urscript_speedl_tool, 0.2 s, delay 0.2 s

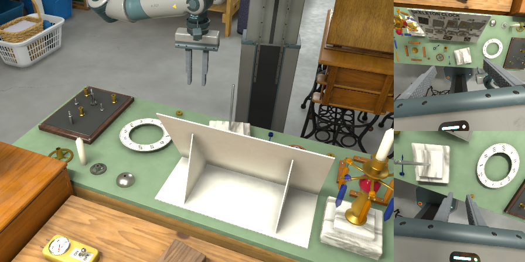R 8 607 1055, 0 100 0, -99 0 17, 35. L 116 254 861, 0 100 0, -99 0 17, 128. Base. Camera 788, 1 61 79, 100 -1 0

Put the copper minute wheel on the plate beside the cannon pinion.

speedl(in_tool([0.034, -0.223, 0.059, 0.00, 0.00, 0.00]), a=5) # right
rq_move(186) # right
speedl(in_tool([0.000, 0.000, 0.000, 0.00, 0.00, 0.00]), a=5) # left
rq_move(0) # left
set_base([0.000, 0.000, 0.00])
